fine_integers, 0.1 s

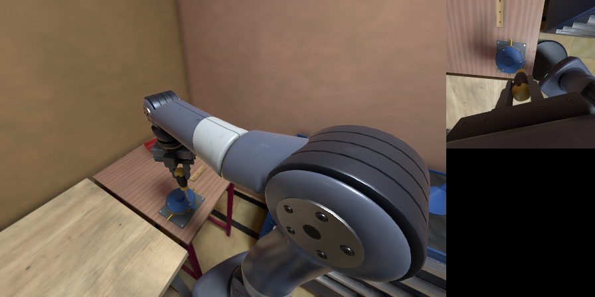R 372 115 234, 1 -1 -100, -50 -87 0, 31. Base. Camera 19 121 612, 71 -30 -64, -39 -92 0
37204,11457,23421,30321,-8143,231,3057,0,0,0

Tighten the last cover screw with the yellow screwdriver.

37130,11445,23457,31343,-194,209,2112,4,-2,0
